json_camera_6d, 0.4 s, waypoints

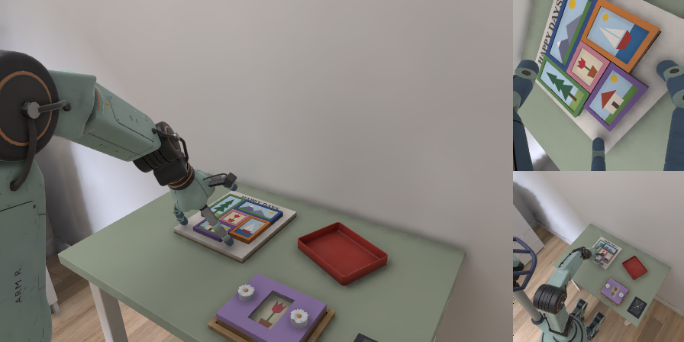R -95 100 905, 35 57 74, -49 79 -37, 142, tips 0 -81 146, 69 39 147, -68 39 147. Base. Camera 534, -4 -90 -44
{"arm": {"position": [-0.095, 0.100, 0.905], "rotation": [0.798, 0.236, -0.555, -0.492, 0.787, -0.371], "gripper": 0.142, "thumb": [0.000, -0.081, 0.146], "index": [0.069, 0.039, 0.147], "middle": [-0.068, 0.039, 0.147]}, "base": [0.000, 0.000, 0.000]}

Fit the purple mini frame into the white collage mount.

{"arm": {"position": [-0.065, 0.045, 0.870], "rotation": [0.772, 0.251, -0.584, -0.534, 0.755, -0.381], "gripper": 0.142, "thumb": [0.000, -0.084, 0.146], "index": [0.072, 0.042, 0.147], "middle": [-0.071, 0.041, 0.146]}, "base": [0.000, 0.000, 0.000]}
